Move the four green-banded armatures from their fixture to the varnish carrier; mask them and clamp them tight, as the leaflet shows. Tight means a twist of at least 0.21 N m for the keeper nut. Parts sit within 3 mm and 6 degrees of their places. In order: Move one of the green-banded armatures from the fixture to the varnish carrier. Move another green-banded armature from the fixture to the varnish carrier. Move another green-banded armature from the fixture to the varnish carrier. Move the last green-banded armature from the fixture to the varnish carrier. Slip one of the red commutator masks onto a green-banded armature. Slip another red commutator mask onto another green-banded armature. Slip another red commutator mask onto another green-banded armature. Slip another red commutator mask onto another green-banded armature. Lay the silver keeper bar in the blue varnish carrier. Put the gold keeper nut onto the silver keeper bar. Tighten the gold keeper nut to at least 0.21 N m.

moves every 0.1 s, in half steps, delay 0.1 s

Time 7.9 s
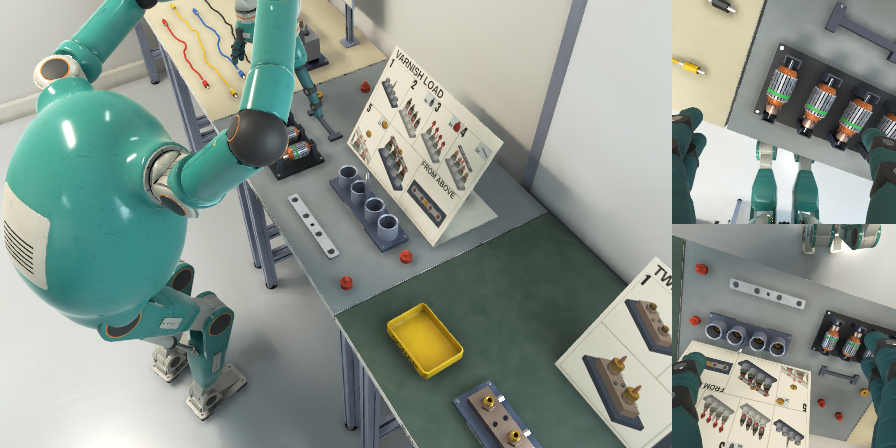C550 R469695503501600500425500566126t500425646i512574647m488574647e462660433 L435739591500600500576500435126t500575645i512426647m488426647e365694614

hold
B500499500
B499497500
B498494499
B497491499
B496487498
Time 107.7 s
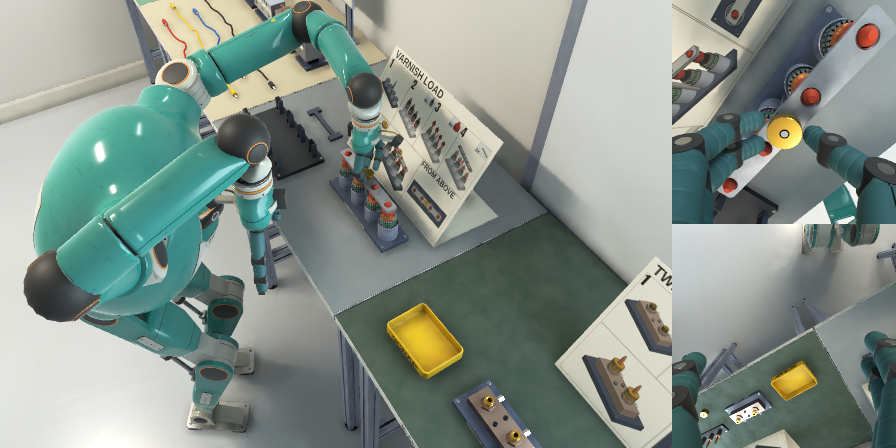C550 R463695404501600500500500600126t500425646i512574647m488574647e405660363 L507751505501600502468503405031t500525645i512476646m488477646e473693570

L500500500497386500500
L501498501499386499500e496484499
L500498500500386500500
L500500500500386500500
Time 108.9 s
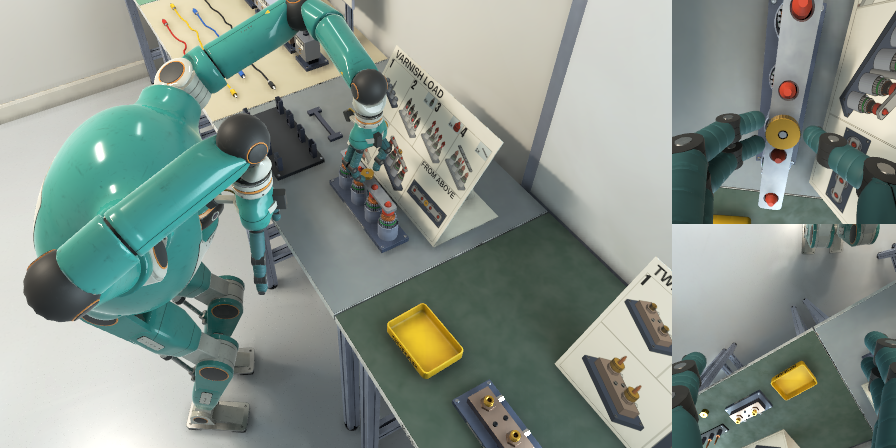C550 R463695404501600500500500600126t500425646i512574647m488574647e405660363 L507751505498600499577502564032t500525645i512476646m488477646e470685570

L499498501499390501500
L500502500499408501500t500496499i500502499m500503499
L500508500500430500500t500497500i500503500m500503500
L500506500500462500500t500496500i500504500m500504500
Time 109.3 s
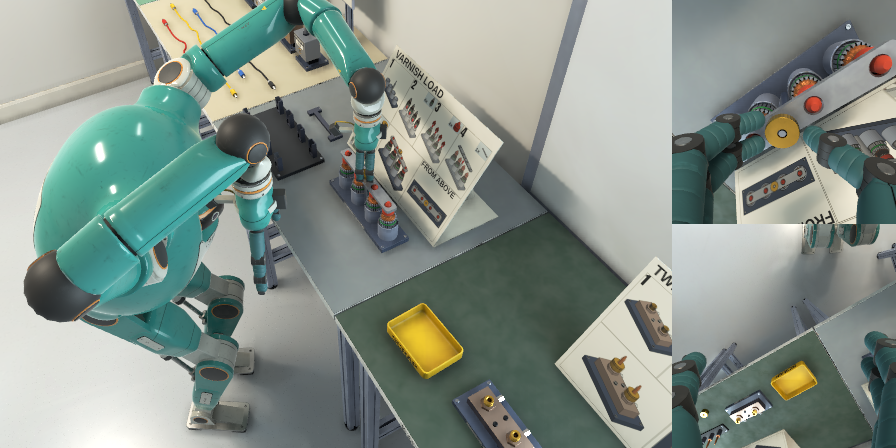C550 R463695404501600500500500600126t500425646i512574647m488574647e405660363 L507751505499600498508502600031t500524645i512477646m488477646e469682570

L500504500500488500500t500497501i500503501m500503501
L500502500500500500500t500496501i500504501m500504501
L500502500500508500500t500501500i500504500m500499500
L500500500500528500500t500496499i500503499m500503499e499496499
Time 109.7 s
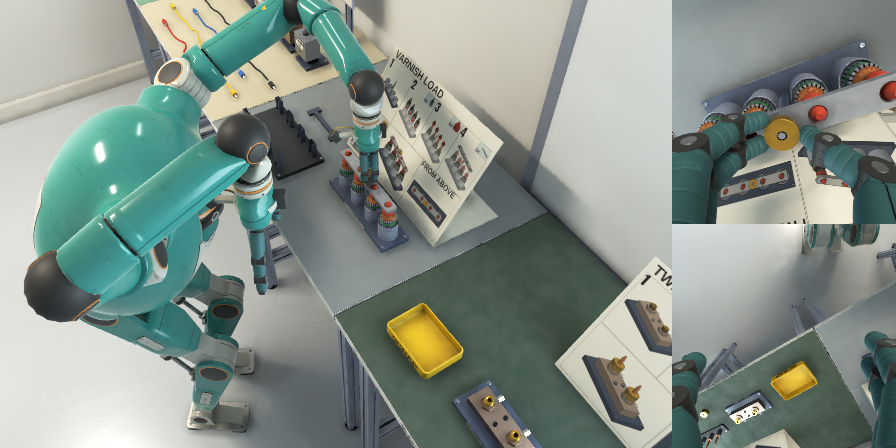C550 R463695404501600500500500600126t500425646i512574647m488574647e405660363 L507752505500600498491502600024t500521646i512480647m488480647e469681570

L500500500500552500500t500487495i500508497m500509497
L500500500500580500500t500480492i500514495m500515495
L500500500500604500500t500479491i500515494m500516494
L501500499501614499500t500479491i500516494m500517494
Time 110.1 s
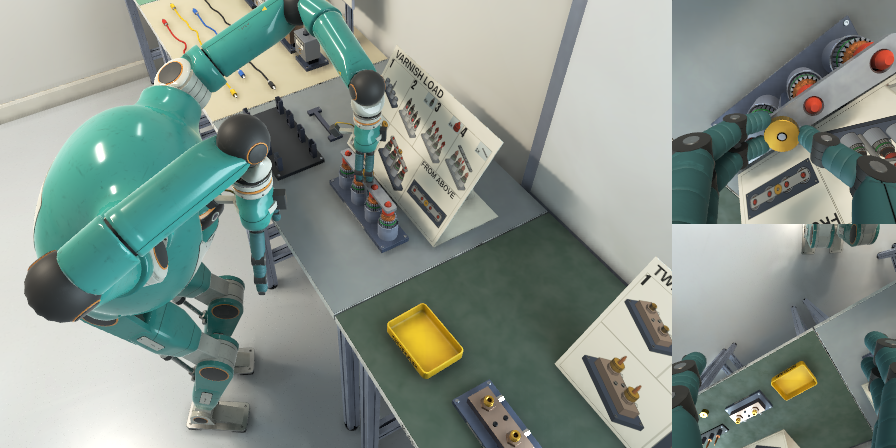C550 R463695404500600500500500600126t500425646i512574647m488574647e406660363 L507752505499600498519502598021t500520645i512481646m488481647e469682570

L501500499501618499500
L499500499500616500500
L499500499501616501500e504510499
L499500499503616500500
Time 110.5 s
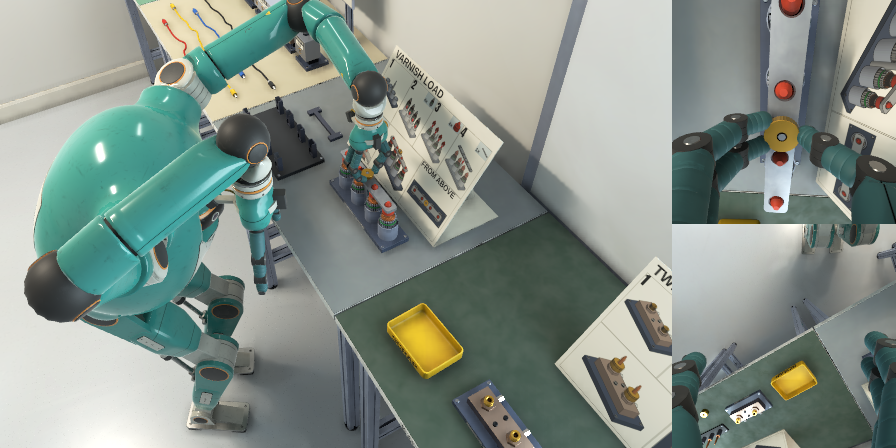C550 R463695404501600500500500600126t500425646i512574647m488574647e405660363 L507752505498600499592502539020t500519645i512482646m488482646e471687570

L499500499501618499500
L497500500500616500500
L497500500500616500500e503508500
L497500500503616500500
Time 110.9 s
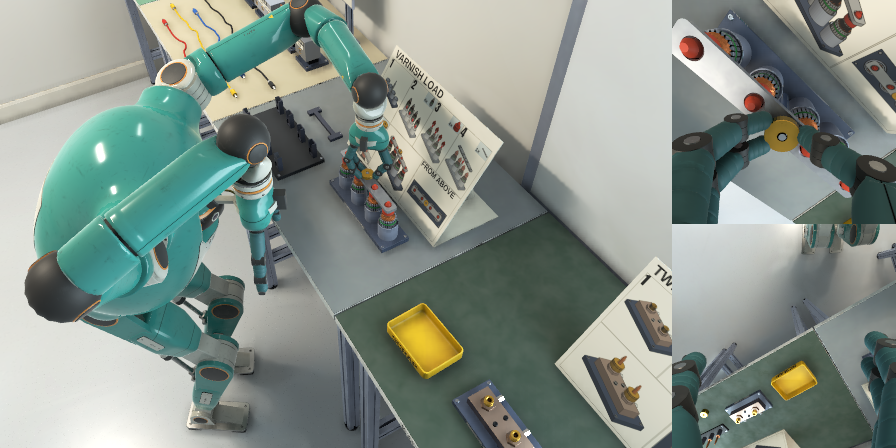C550 R463695404501600500500500600126t500425646i512574647m488574647e405660363 L507752505498600501589502455020t500519645i512482646m488482646e472690570

L497500500503618500500
L497500503500616500500i500514495m500515495
L497500503500616500500
L497500503501614499500e500504503
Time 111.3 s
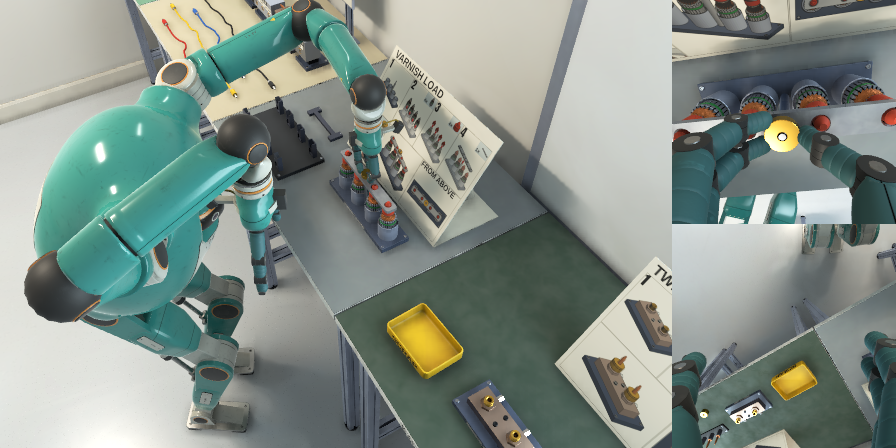C550 R463695404501600500500500600126t500425646i512574647m488574647e405660363 L507752504500600502521502402020t500519645i512482646m488482646e473693570

L499500504501614499500
L499500504501616501500t500480492
L499500504501616501500
L499500504501616499500
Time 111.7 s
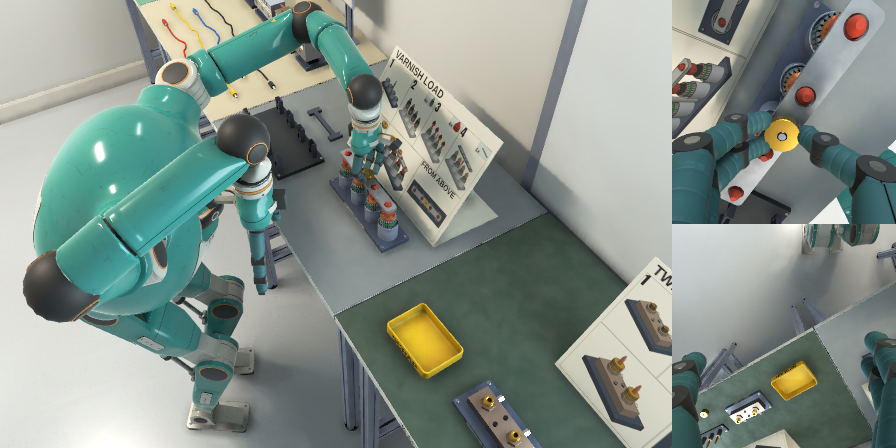C550 R463695404501600500500500600126t500425646i512574647m488574647e405660363 L506752504501600502448502415020t500519645i512482646m488482647e473695571

L500500506501616499500t500481492i500514495m500514495e497504508
L501500504501616499500
L501500504500616500500i500513495
L501500504501616501500
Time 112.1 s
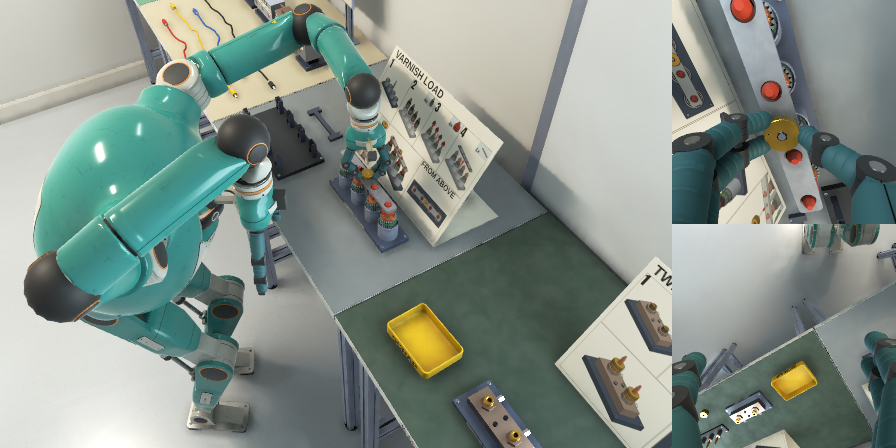C550 R463695404500600500500500600126t500425646i512574647m488574647e406660363 L506752505503600500400503497020t500519645i512482646m488482647e473697572

L503500503501612499500
L503500503501596499500
L503500503500572500500e500500500
L501500501500538500500
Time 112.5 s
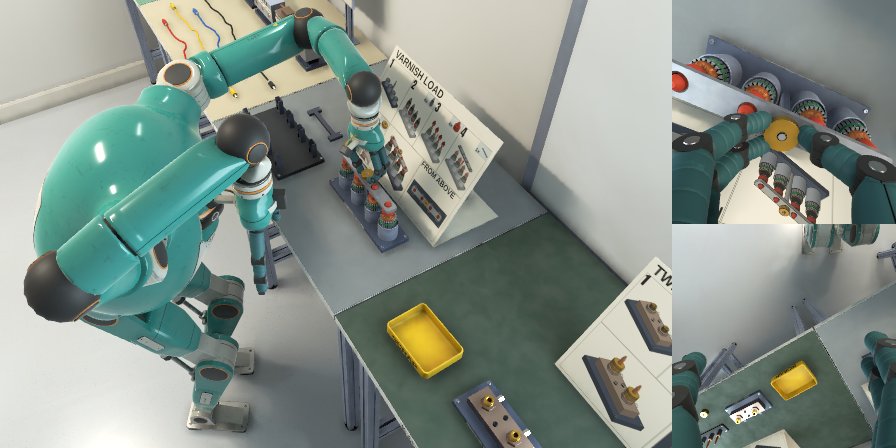C550 R463695404501600500500500600126t500425646i512574647m488574647e405660363 L506752505502600498429502570020t500519645i512482646m488482647e473700573

hold
L501498501500502500500
hold
hold
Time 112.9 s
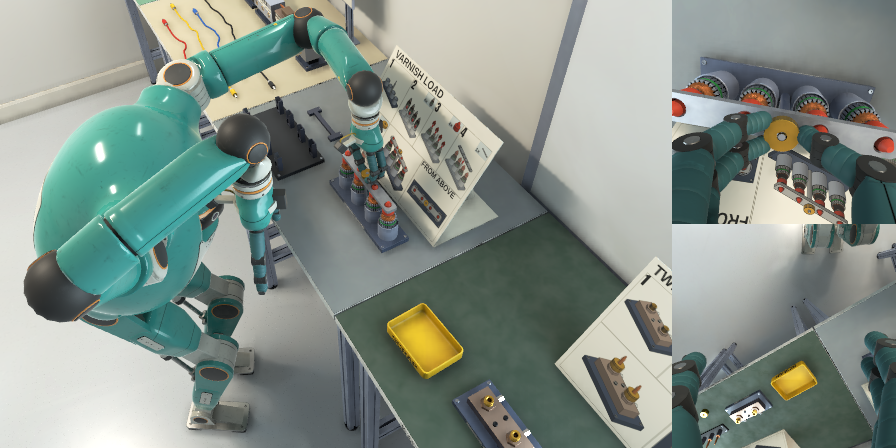C550 R463695404501600500500500600126t500425646i512574647m488574647e405660363 L506752505501600498442502581020t500519645i512482646m488482647e473700573

Lt500486494i500511496m500511496
Lt500495498i500504499m500504499
L501496501t500501500i500499500m500499500
L501494501501494499500t500502500i500498500m500498500
L501492501501472499500t500503500i500497500m500497500
L500494500500446500500t500504500i500497500m500496500
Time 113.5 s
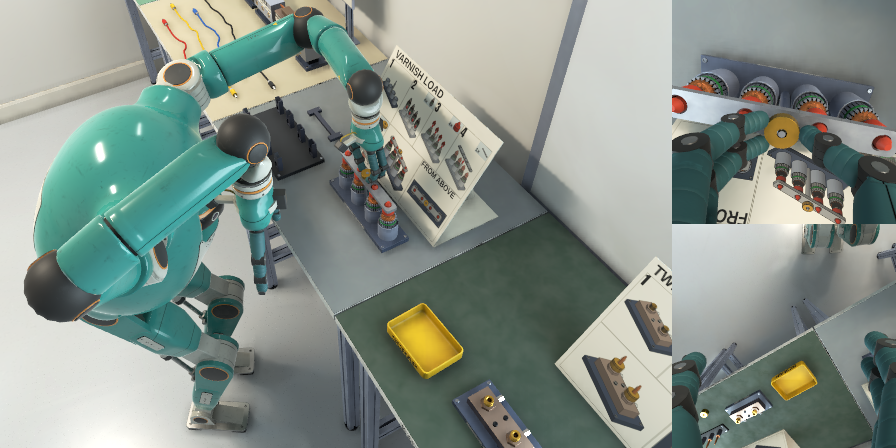C550 R463695404501600500500500600126t500425646i512574647m488574647e405660363 L506751505502600498438502579025t500521645i512479647m488480647e473699573

L499496499499418501500t500503500i500497500
L499498499499396501500
L499500499500384500500e499482496
L500500497499382499500
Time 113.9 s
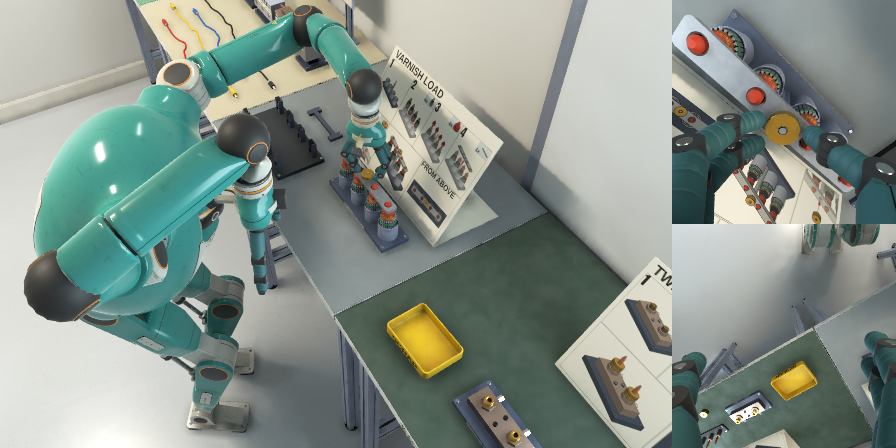C550 R463695404501600500500500600126t500425646i512574647m488574647e405660363 L506751505502600500403502524031t500525646i512476647m488476647e473698573

L499498499499384499500
L500500500499386501500
L500502500499384501500
L501500499500382500500e499486493
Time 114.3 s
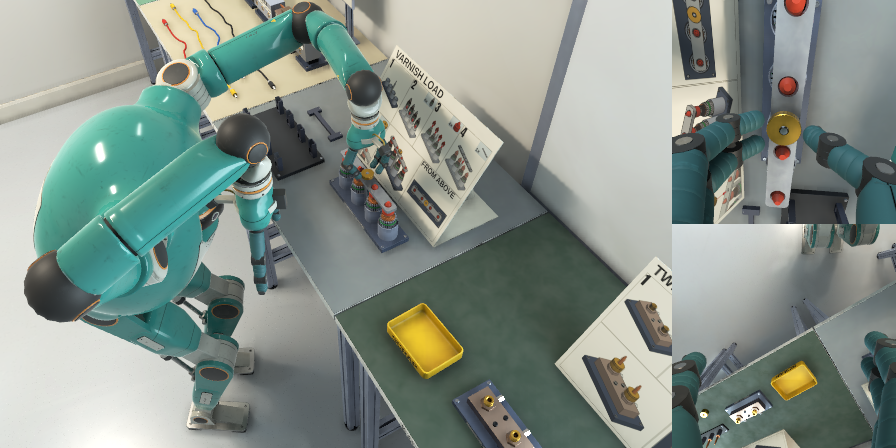C550 R463695404501600500500500600126t500425646i512574647m488574647e405660363 L506751505502600501420502440032t500525646i512476647m488476647e473695571

L501498499500384500500
L501498499500384500500
L500502500500384500500e497486497
L500500500499384499500
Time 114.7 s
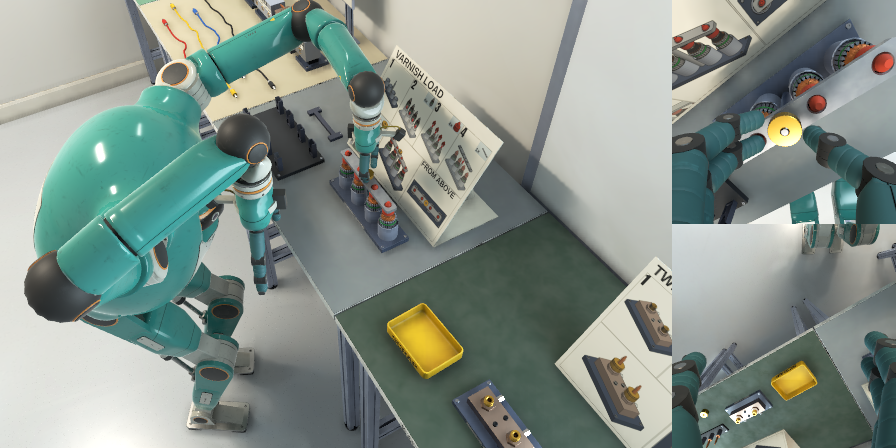C550 R463695404501600500500500600126t500425646i512574647m488574647e406660363 L506750505500600503484503401032t500525646i512476647m488476647e473693570

L501500501499382499500
L501502501499382501500
L501500501499384501500e494484500
L500498500500384500500
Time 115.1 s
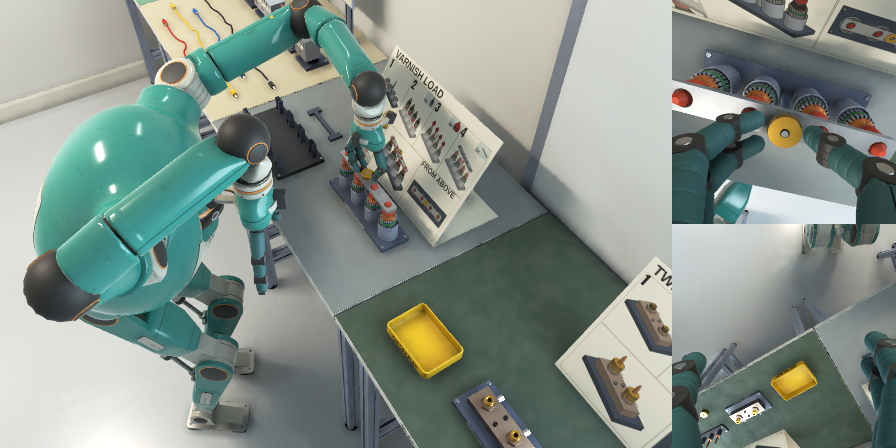C550 R463695404500600500500500600126t500425646i512574647m488574647e405660363 L507751505498600501574502432032t500525646i512476647m488476647e472690570

L500498500500384500500
L500500500500382500500
L501502501500384500500e491482503
L500500500500386500500
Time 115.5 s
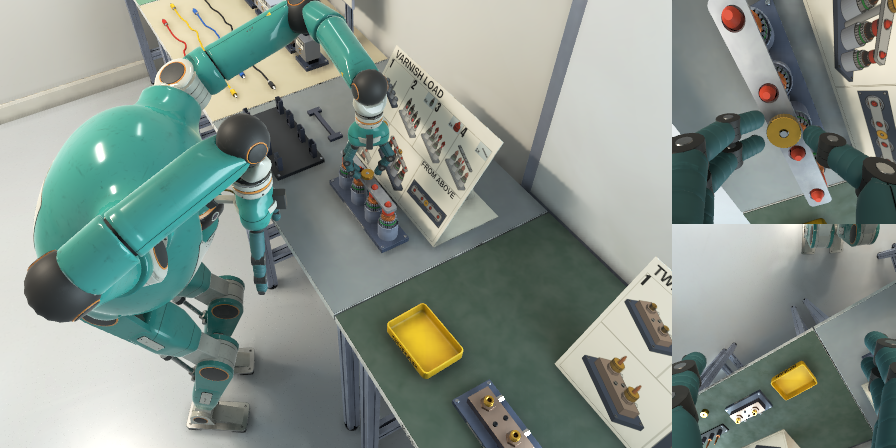C550 R463695404501600500500500600126t500425646i512574647m488574647e405660363 L507751505498600500599502514032t500525646i512476647m488476647e471687570

L499498501500384500500
L499500501499382499500
L499502501497384500500e492480500
L500502500499388501500t500499500i500502500m500502500
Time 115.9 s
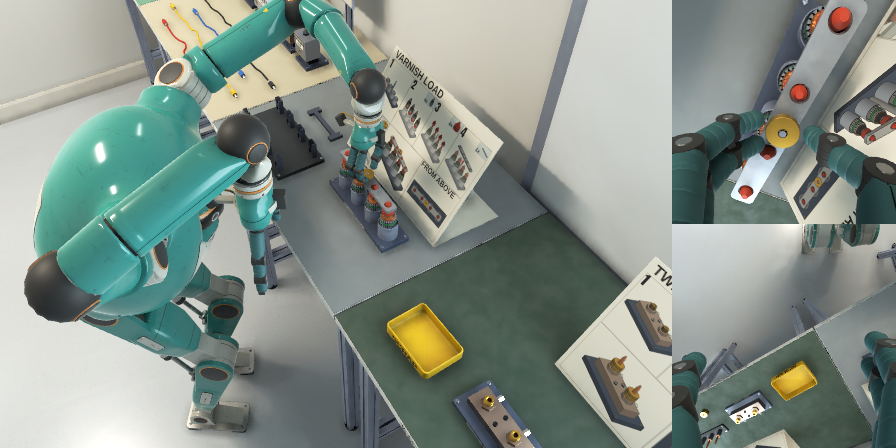C550 R463695404501600500500500600126t500425646i512574647m488574647e406660363 L507751505499600498553502585032t500525646i512476647m488476647e470683570

L500504500500406500500m500501500
L500508500500430500500t500496500i500505500m500505500
L500506500500460500500t500495500i500506500m500506500
L500504500t500495500i500506500m500506500
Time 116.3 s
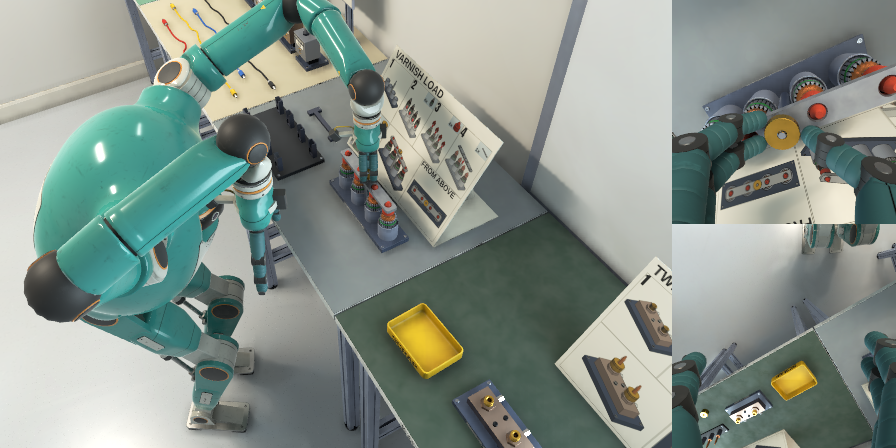C550 R463695404501600500500500600126t500425646i512574647m488574647e405660363 L507752505500600498492502600027t500522645i512479647m488479647e468680569

L500502500500502500500t500498500i500501500m500502500
L500502500500510500500t500492497i500506497m500506497
L500502500500528500500t500484493i500512495m500512495
L500500500500550500500t500480491i500515494m500515494
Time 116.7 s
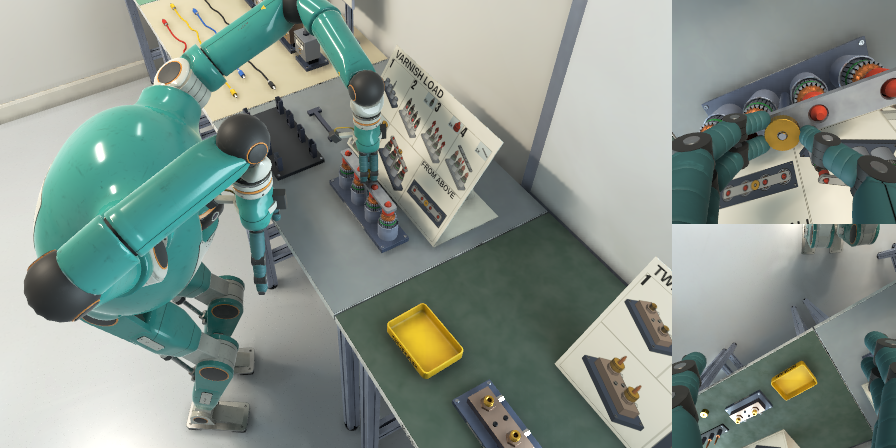C550 R463695404501600500500500600126t500425646i512574647m488574647e405660363 L507752505500600498496502600022t500520645i512481647m488482647e468680569

L500500500500580500500t500480491i500515494m500515494
L500500500500604500500i500516494m500516494
L500500500500614500500e506514500
L500500500501616499500
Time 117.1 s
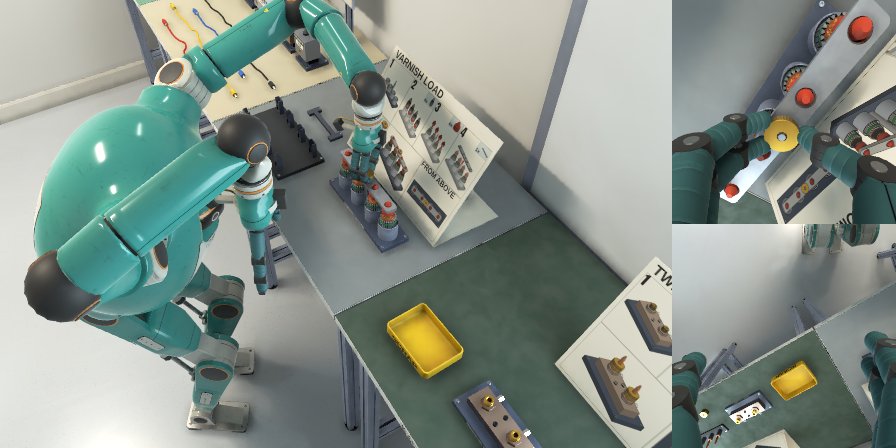C550 R463695404501600500500500600126t500425646i512574647m488574647e405660363 L507752505499600498557503582020t500519645i512482646m488482646e470684570

L499498499501618499500
L499500499501616501500
L499500499501616501500e507512496
L497500500501616499500
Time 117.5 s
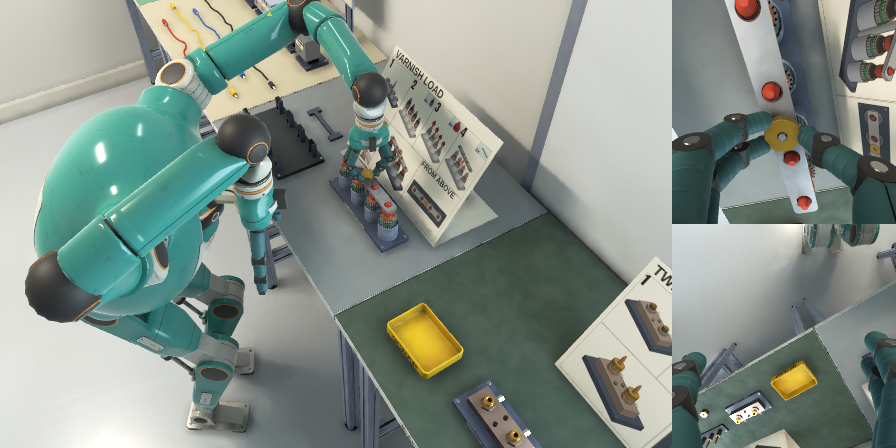C550 R463695404501600500500500600126t500425646i512574647m488574647e406660363 L507752505497600500600503509020t500519645i512482646m488482646e471687570

L497500500501618499500
L497500500501616501500
L499500501501618501500e503510500
L499500501500618500500
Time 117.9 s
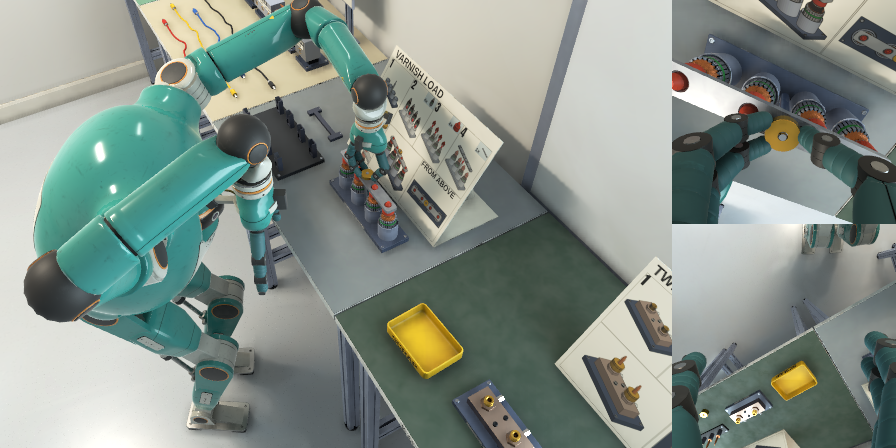C550 R463695404500600500500500600126t500425646i512574647m488574647e405660363 L507752505498600502577503437020t500520645i512483646m488483646e472690569

L497498503501616499500
L497498503501616499500
L497500503500616500500e499506507
L499500504500616500500
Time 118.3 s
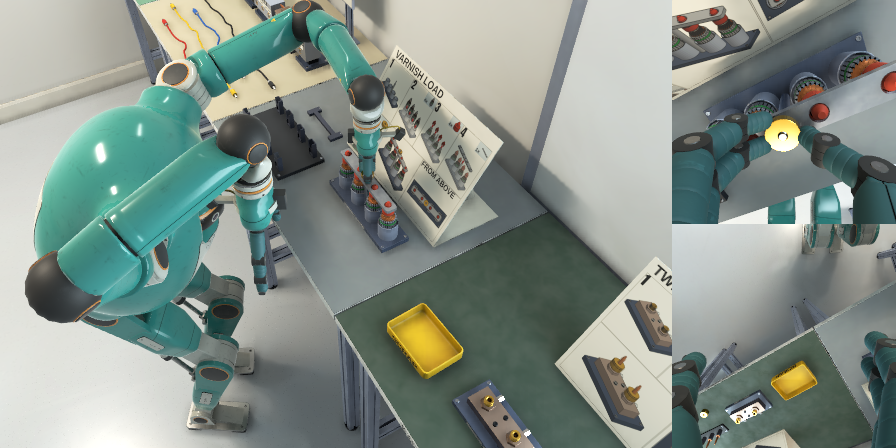C550 R463695404501600500500500600126t500425646i512574647m488574647e406660363 L506752504500600502489502401020t500520645i512483646m488483646e473693570

L500500503501616499500
L500500503501616499500
L500498503503616500500
L500500503501616501500e499506507
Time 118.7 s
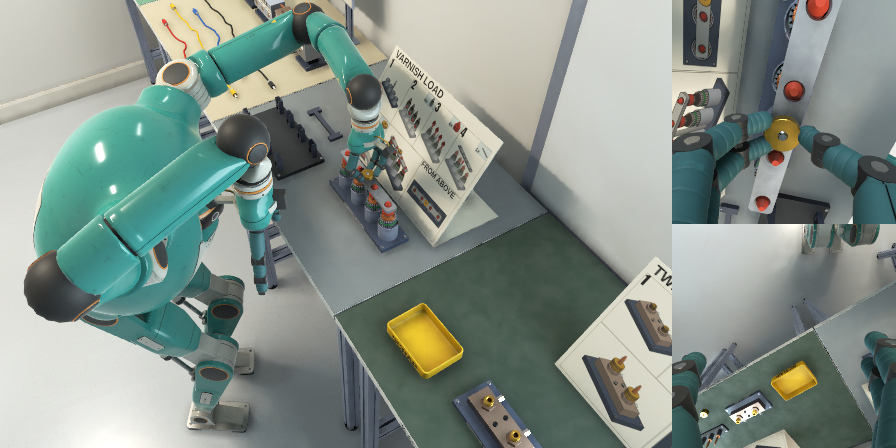C550 R463695404501600500500500600126t500425646i512574647m488574647e405660363 L506752505502600501423502436020t500520645i512483646m488483646e473695571

L500500503500616500500
L500498503500616500500
L500498503501616499500
L500500503501614499500e500506503
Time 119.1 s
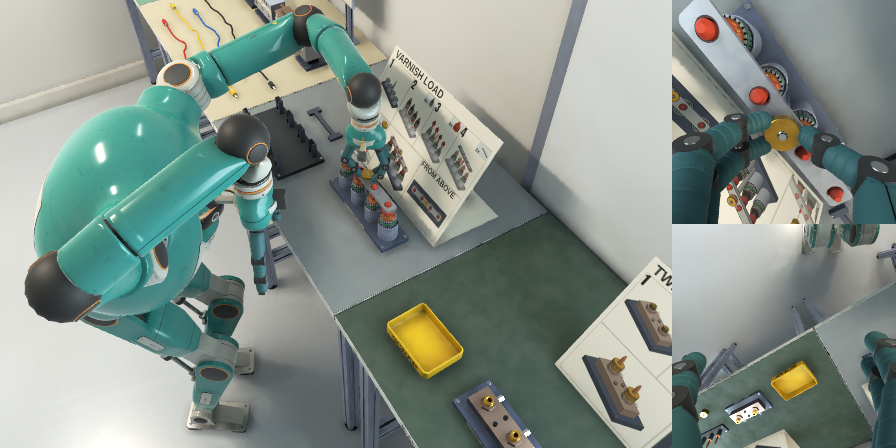C550 R463695404501600500500500600126t500425646i512574647m488574647e406660363 L506752505502600499402502518020t500519645i512482646m488483646e473698572

L500500503500594500500
L501498501500570500500
L501498501500538500500
L501500501500514500500
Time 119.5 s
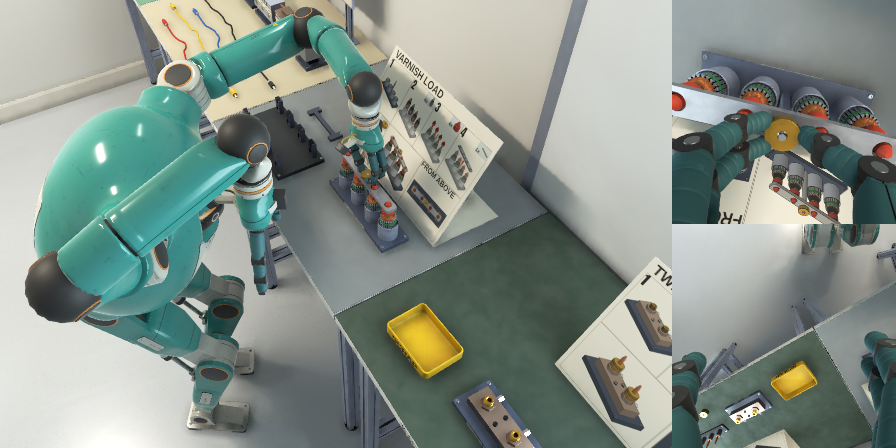C550 R463695404501600500500500600126t500425646i512574647m488574647e406660363 L506752505501600498437503578020t500519645i512482646m488483646e473699573

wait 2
L501498501t500484494i500512496m500511496
L501496501t500495498i500504499m500504499
Lt500501500i500499500m500499500
L500494500500494500500t500502500i500498500m500498500
L500492500500472500500t500503500i500497500m500497500
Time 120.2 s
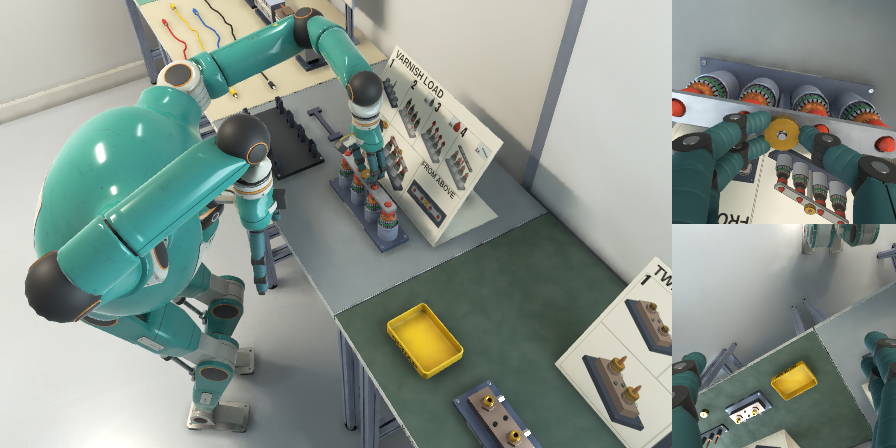C550 R463695404501600500500500600126t500425646i512574647m488574647e406660363 L506752505501600498442502582023t500520645i512481647m488481647e473700573

L500492500500444500500t500503500
L500496500500416500500t500502500
L499498499500394500500i500498500m500497500e499484496
L499498499500386500500
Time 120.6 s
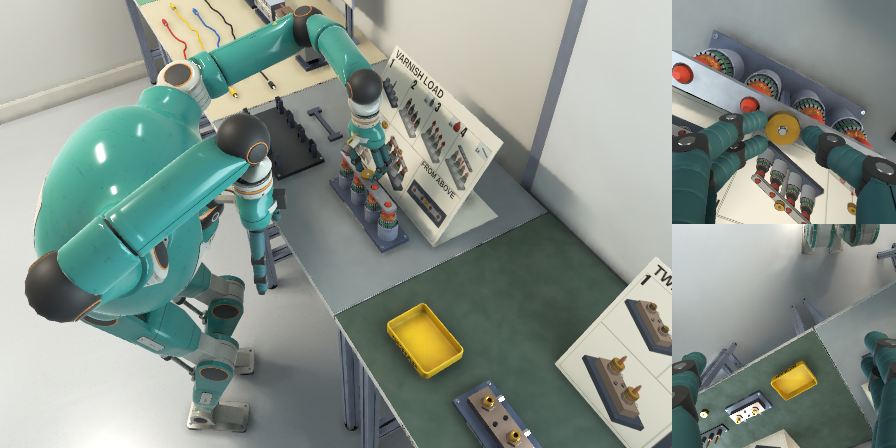C550 R463695404501600500500500600126t500425646i512574647m488574647e406660363 L507751505502600499415502553028t500524645i512478647m488479647e473698573

L499500499499384499500
L499502499497384500500t500501501i500499500e500490497
L499498499499384501500
L501498499500384500500t500501500
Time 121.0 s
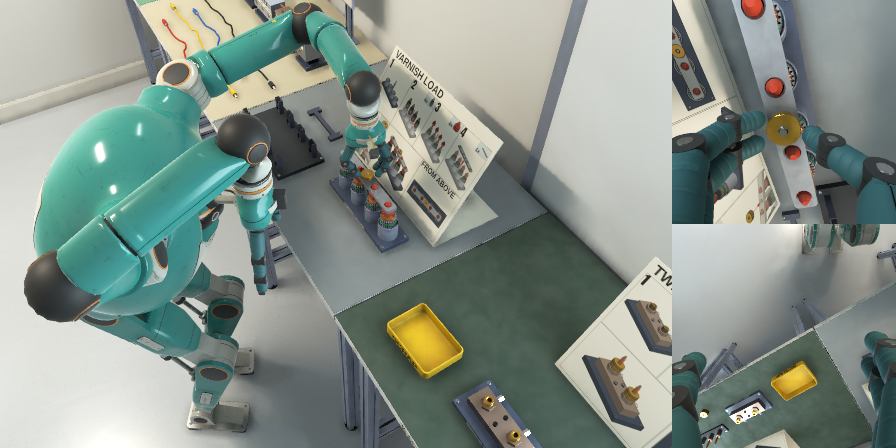C550 R463695404500600500500500600126t500425646i512574647m488574647e405660363 L506751505502600501405502469031t500524645i512477647m488476647e473695572

L501500499500384500500e499486493
L501500499499384499500
L500500500499382499500
L500498500499382501500e497486497
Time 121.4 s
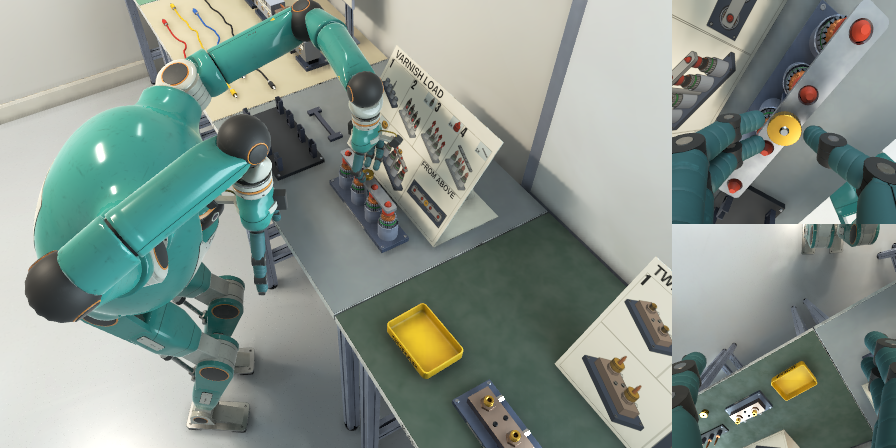C550 R463695404500600500500500600126t500425646i512574647m488574647e406660363 L506751505501600502463503407032t500525645i512476647m488476647e473693570

L501500501499384501500
L503500500500386500500
L501502499500382500500e497488497
L500498500499382499500
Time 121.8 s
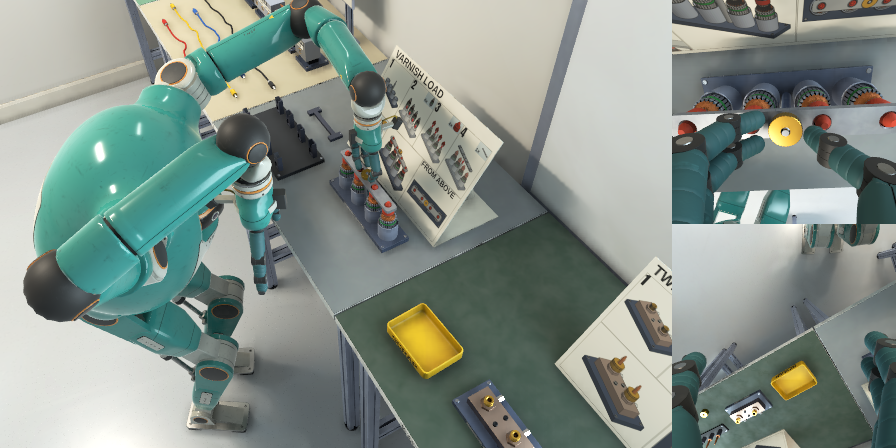C550 R463695404501600500500500600126t500425646i512574647m488574647e405660363 L507751505499600502547503412032t500525645i512476647m488476647e472690569

L500498503500384500500
L501500501499384501500e494486500
L500502500499386501500
L500500500500386500500
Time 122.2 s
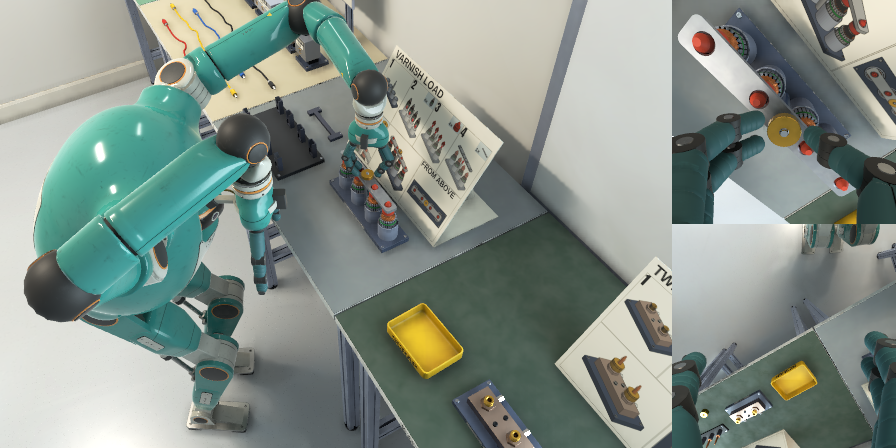C550 R463695404501600500500500600126t500425646i512574647m488574647e406660363 L507751505497600500598503482032t500525645i512476647m488476647e471687569

L499498501500382500500e492478500
L499500501500382500500
L500500500500384500500
L500502500500384500500
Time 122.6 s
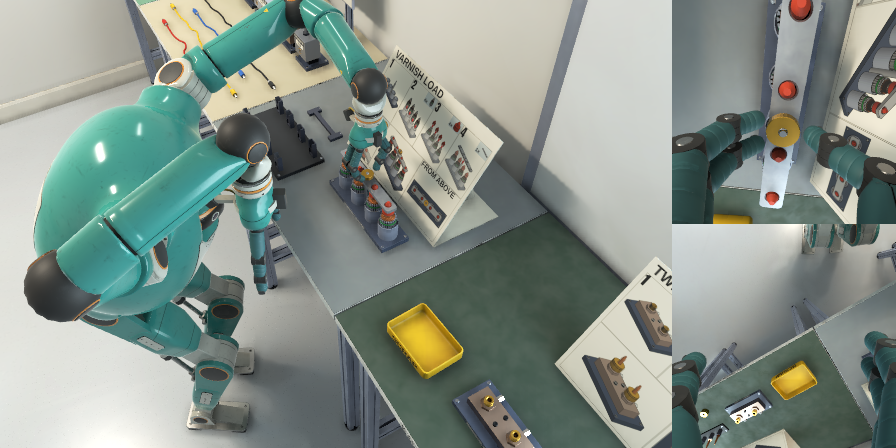C550 R463695404501600500500500600126t500425646i512574647m488574647e405660363 L507750505498600499577502564032t500525645i512476647m488476647e470683569

L500500503499386499500i500501500m500501500
L499504501499406499500t500497499i500503499m500503499
L500506500500430500500t500497500i500504500m500504500e494486497
L500508500499462501500t500496500i500505500m500505500
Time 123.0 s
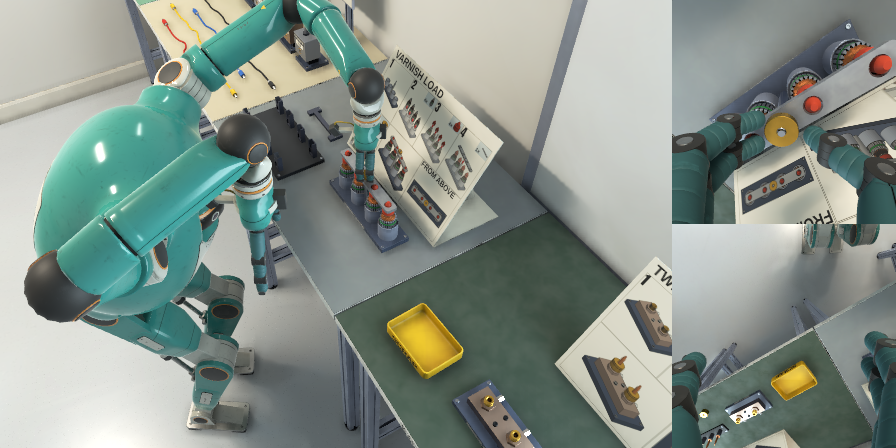C550 R463695404501600500500500600126t500425646i512574647m488574647e406660363 L506751505500600498507502600031t500525645i512477647m488477647e468680570

Lt500497501i500505500m500504500
L500502500500500500500t500496501i500505500m500505500
L500500500500508500500t500499500i500502500m500501500
L500500500500528500500t500492497i500507498m500507498
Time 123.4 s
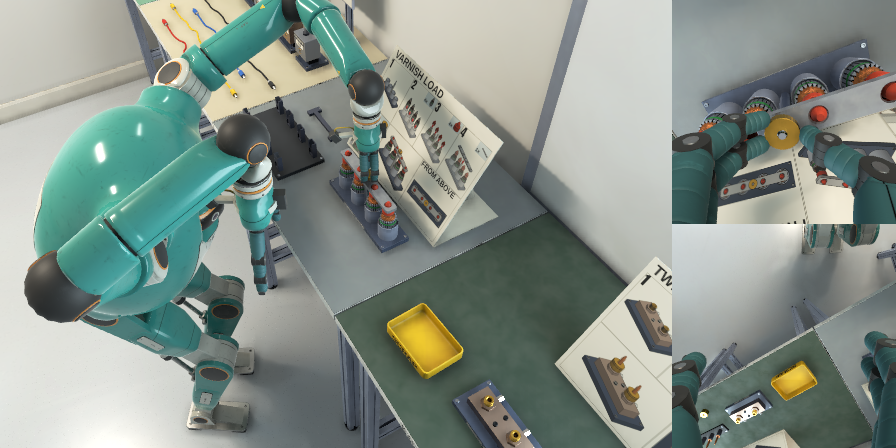C550 R463695404501600500500500600126t500425646i512574647m488574647e406660363 L507752505500600497490503599024t500521646i512481647m488481647e468679569

L501502501500552500500t500484493i500513495m500512495
L501502501501580499500t500481491i500516493m500515494
L500500500501604499500t500481491m500515494
L500500500501614501500t500480492i500517494m500517494e507514499
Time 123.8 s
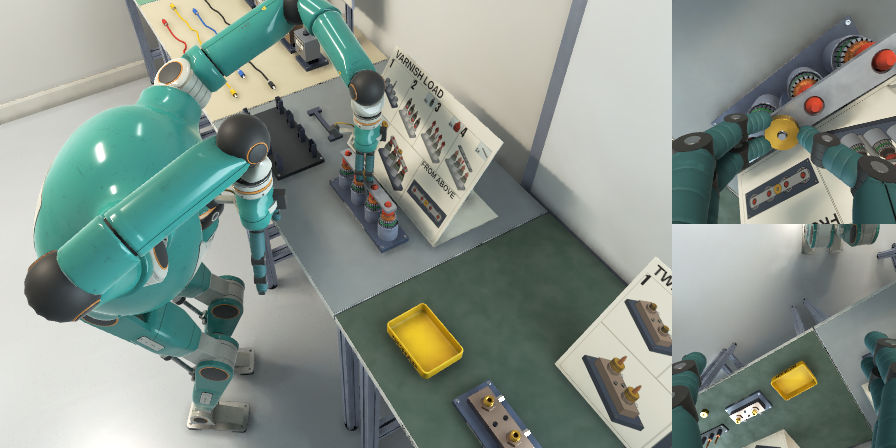C550 R463695404501600500500500600126t500425646i512574647m488574647e405660363 L507752505500600497528503596020t500519645i512482646m488482646e469682570

L500500500501616501500
L500500500501618499500
L500500500501616499500
L500500500501616499500
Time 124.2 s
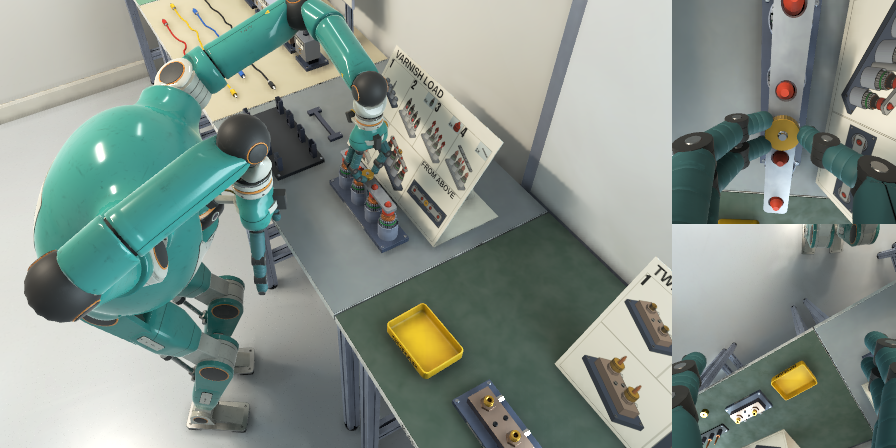C550 R463695404501600500500500600126t500425646i512574647m488574647e405660363 L507752505498600499592502540020t500520645i512483646m488483646e471686570

L500500500500616500500e504510499
L499500499501618501500
L497500500503616500500
L499500501500616500500
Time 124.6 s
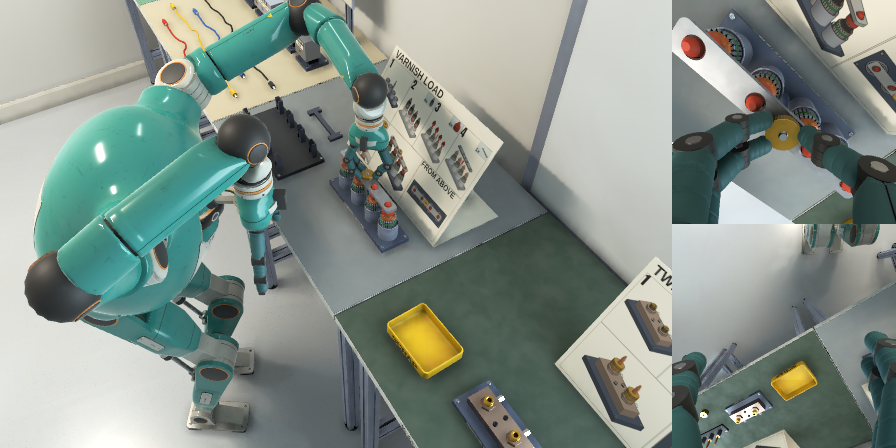C550 R463695404500600500500500600126t500425646i512574647m488574647e406660363 L507752505498600501589503455020t500520645i512483646m488483646e472689569

L499500501500616500500e500508506
L499500501500618500500t500479491i500515494m500514495
L499500501501616499500
L499500501501616499500
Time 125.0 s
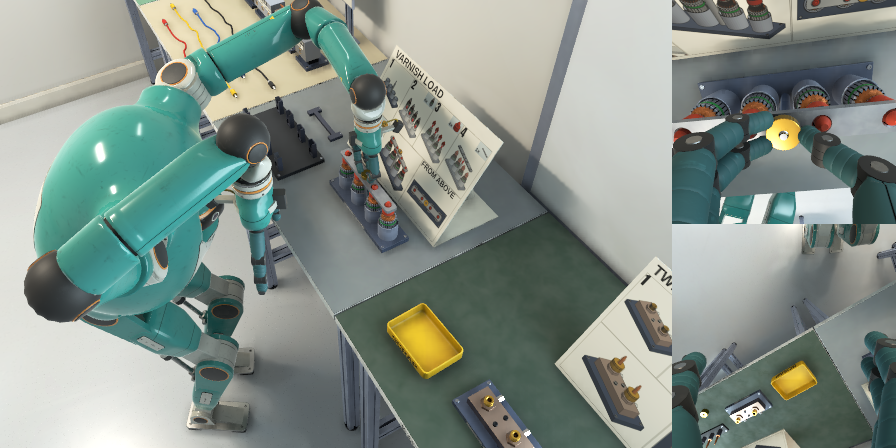C550 R463695404501600500500500600126t500425646i512574647m488574647e405660363 L507752505499600502522502403020t500520645i512483646m488483646e473691570

L497500503500616500500e500510506
L497500503500616500500
L497500503501616501500
L500500503503618500500e500508506
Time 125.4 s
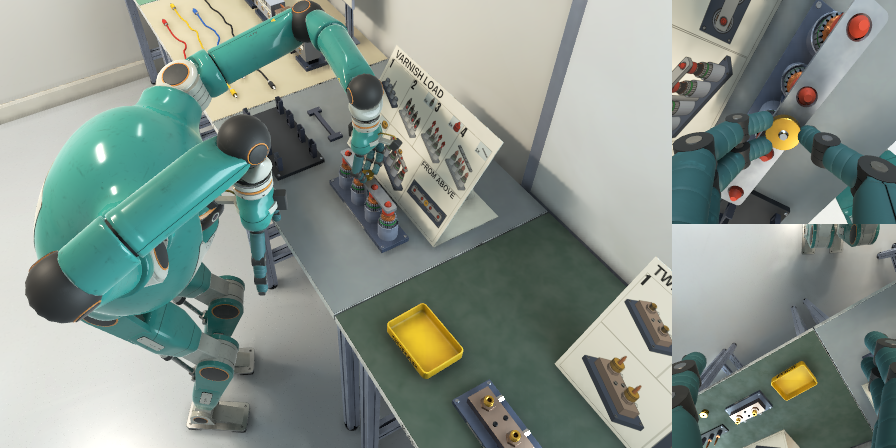C550 R463695404500600500500500600126t500425646i512574647m488574647e406660363 L506752505502600501440502420020t500520645i512483646m488483646e473694571

L500500503501616499500
L499500504500614500500
L500500503500614500500
L500500503500616500500e499510507
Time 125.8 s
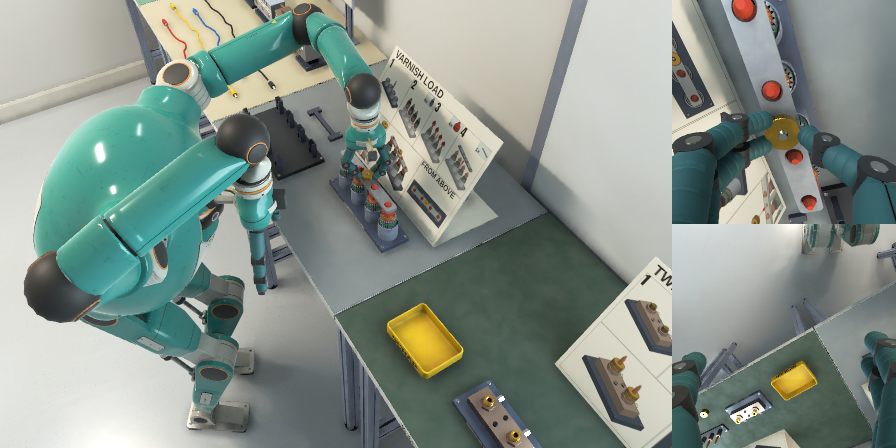C550 R463695404501600500500500600126t500425646i512574647m488574647e405660363 L506752505502600500400502496020t500520645i512483646m488483646e473697572

L500500503501614499500
L500500503501596499500
L501500501501570501500
L501500501501538501500
